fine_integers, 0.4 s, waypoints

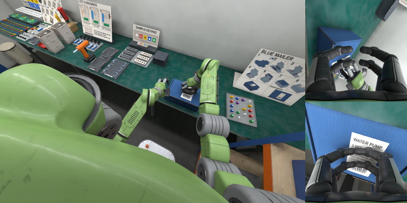R 575 4 84, -5 20 -98, 28 -94 -20, 0, tips 18 -9 130, 18 4 130, -18 6 129, -18 -7 130. L 508 141 147, 83 -10 -56, 53 45 71, 14, tips 18 15 131, 18 -15 130, -18 -15 131, -18 15 131. Base. Camera 89 30 715, 42 22 -88, 46 -89 0
57505,442,8370,-29087,-4253,267,0,1844,-853,12987,1842,450,12960,-1842,578,12906,-1842,-740,12991,50834,14149,14659,12011,18519,5216,1401,1805,1503,13056,1842,-1498,13026,-1842,-1539,13064,-1842,1479,13084,0,0,0

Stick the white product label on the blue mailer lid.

54610,144,8962,-29040,-4222,415,0,1844,-648,12981,1842,192,12912,-1842,469,12903,-1842,-492,12893,50852,14159,14648,12016,18525,5224,1351,1803,1496,13056,1842,-1509,13019,-1842,-1565,13075,-1842,1476,13092,6,3,2
